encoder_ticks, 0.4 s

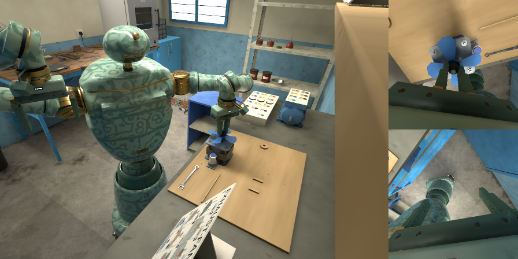R joints 154 64 -93 122 -105 148 -172, 318 -278 316, 0 0 -100, 0 -100 0, 110. L joints 100 65 -67 126 -130 136 11, 404 284 153, 0 0 -100, -1 -100 0, 21. Torso joints 238. Base. Camera 946 -193 633, -71 44 -56, 51 86 3
3800,2771,994,3438,855,3729,86,110,3185,2791,1282,3485,572,3598,2168,21,238,0,0,2048

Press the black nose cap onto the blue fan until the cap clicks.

3799,2770,994,3437,855,3729,86,110,3175,2793,1282,3488,570,3588,2173,0,238,0,0,2048
